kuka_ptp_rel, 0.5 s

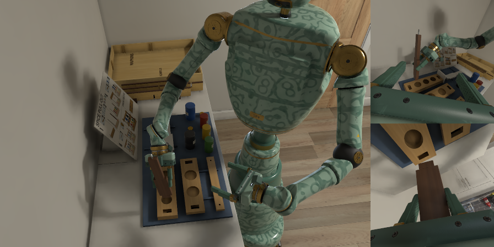R joints 19 31 -29 86 65 -54 3, 521 -207 196, 55 43 -72, -50 86 14, 51. L joints 32 24 -42 76 -78 71 -110, 455 20 330, 0 -99 -11, -100 0 -1, 110. Torso joints 530. Base. Camera 1071 305 1250, -58 -41 -70, -55 84 -3

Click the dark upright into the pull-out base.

R: PTP_REL {A1 3.84, A2 -5.64, A3 -4.77, A4 -14.95, A5 0.13, A6 10.26, A7 -20.18}
R: GRIP(41.5)
L: PTP_REL {A1 0.02, A2 -0.02, A3 0.00, A4 -0.05, A5 0.00, A6 0.02, A7 -0.02}
